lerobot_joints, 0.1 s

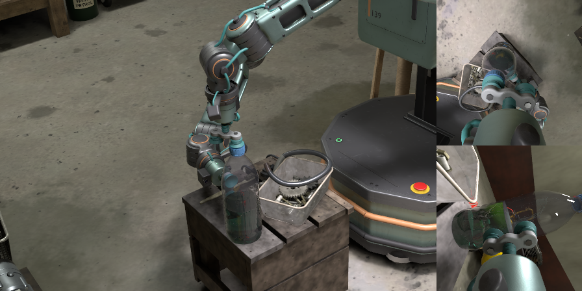R joints 61 12 65 40 -45 -45 4, 647 16 398, 16 99 0, 0 0 100, 40. L joints 120 -17 8 60 -2 -58 -129, 667 43 550, 0 0 -100, 52 -86 0, 40. Torso joints 248. Camera 1334 1144 1353, -43 -73 -53, -83 55 -9
{"right_j1.pos": 61.1, "right_j2.pos": 12.3, "right_j3.pos": 64.5, "right_j4.pos": 40.2, "right_j5.pos": -44.6, "right_j6.pos": -44.9, "right_j7.pos": 4.0, "right_grip.pos": 100, "left_j1.pos": 119.6, "left_j2.pos": -16.8, "left_j3.pos": 8.2, "left_j4.pos": 59.7, "left_j5.pos": -1.9, "left_j6.pos": -58.4, "left_j7.pos": -128.7, "left_grip.pos": 100, "t1.pos": 247.5}

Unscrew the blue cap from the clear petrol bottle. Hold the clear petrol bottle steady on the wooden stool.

{"right_j1.pos": 61.0, "right_j2.pos": 11.5, "right_j3.pos": 64.6, "right_j4.pos": 39.7, "right_j5.pos": -44.1, "right_j6.pos": -44.3, "right_j7.pos": 3.8, "right_grip.pos": 100, "left_j1.pos": 119.5, "left_j2.pos": -16.9, "left_j3.pos": 8.1, "left_j4.pos": 60.6, "left_j5.pos": -2.0, "left_j6.pos": -56.7, "left_j7.pos": -128.6, "left_grip.pos": 0, "t1.pos": 247.5}
